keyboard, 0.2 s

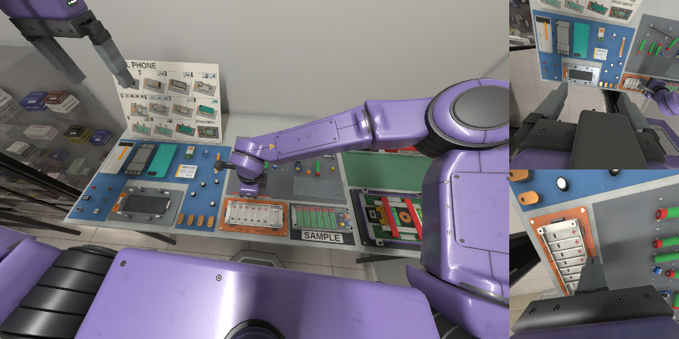R -12 515 230, 0 100 1, 11 -1 99, 1. L -300 183 327, 0 100 0, 99 0 -12, 94. Base. Head 7 58. Camera 1382, 0 85 53, 100 0 0

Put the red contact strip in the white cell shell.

R> f6 s11 x1
